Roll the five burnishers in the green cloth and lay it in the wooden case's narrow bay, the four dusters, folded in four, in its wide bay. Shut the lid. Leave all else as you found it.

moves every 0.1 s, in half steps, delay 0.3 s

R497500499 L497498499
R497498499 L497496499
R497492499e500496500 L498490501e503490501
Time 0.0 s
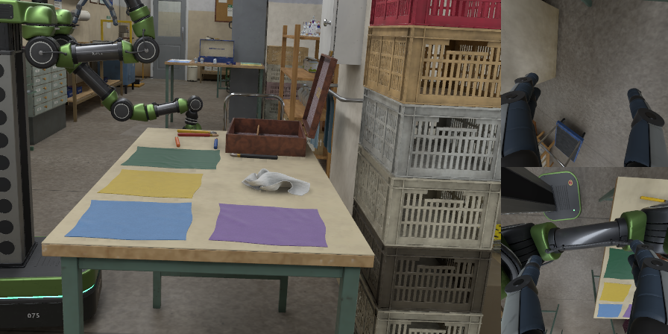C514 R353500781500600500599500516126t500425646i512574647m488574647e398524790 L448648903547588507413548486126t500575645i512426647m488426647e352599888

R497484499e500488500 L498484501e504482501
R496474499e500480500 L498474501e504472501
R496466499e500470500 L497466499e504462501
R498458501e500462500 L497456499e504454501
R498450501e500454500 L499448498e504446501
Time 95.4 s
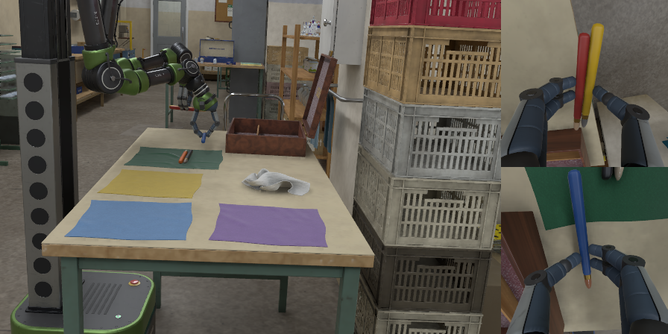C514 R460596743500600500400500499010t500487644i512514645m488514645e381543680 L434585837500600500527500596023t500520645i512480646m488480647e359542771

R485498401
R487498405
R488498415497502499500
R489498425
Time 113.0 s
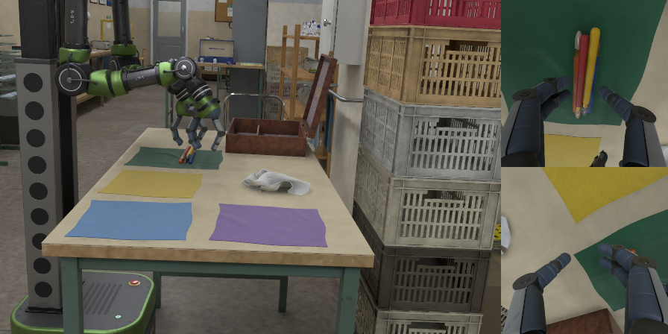C514 R468589663500600500408500540041t500471645i512528647m488529647e366544672 L451593703500600500600500497039t500529645i512473646m488472647e382543773

R514488565500490500500 L540476560500494500500
R518486576500488500500 L547476570500494500500
R518484585500486500500 L553478579500492500500
R520484590500486500500 L556478584499492498500
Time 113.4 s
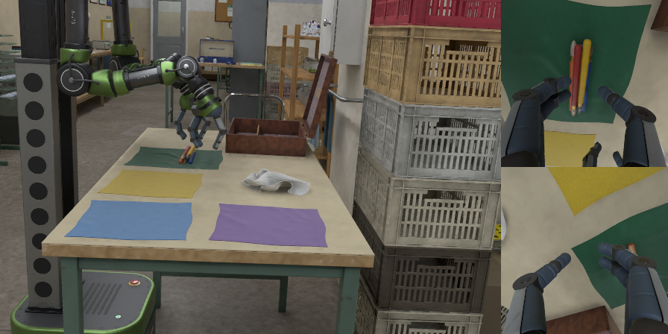C514 R470588669500600500407500536041t500471645i512528647m488529647e368544672 L455589709500600500600500500039t500529645i512473646m488472647e382543774

R519484593500486500500 L558480588501492497500
R519484593500486500500 L558480588501492497500
R519482593500486500500 L557482586502492499500
R519484586502486499500 L555484581500492500500
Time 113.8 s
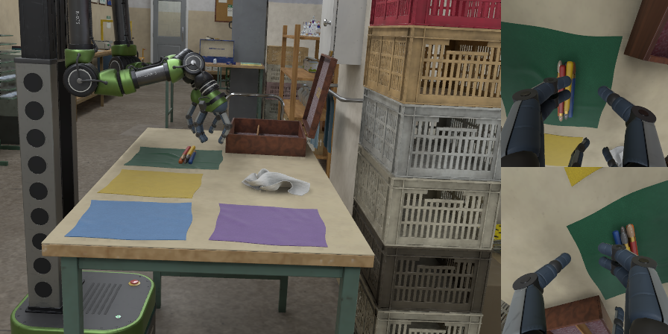C514 R474586682500600500404500529041t500471645i512528647m488529647e374544672 L464586721500600499600500504039t500529645i512473646m488472647e382543776

R517484581502486499500 L552486577500492500500
R516486571502488499500 L545490569500492500500
R513488561500490500500 L539492559
R508492542 L527494542502496499500
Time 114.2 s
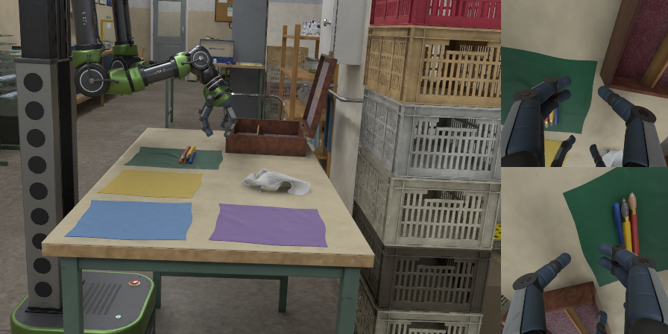C514 R477584697500600499402500522041t500471645i512528647m488529647e380544674 L474583734500600500600500508039t500529645i512473646m488472647e384543777

R503496522500496500500
hold
hold
R498498501
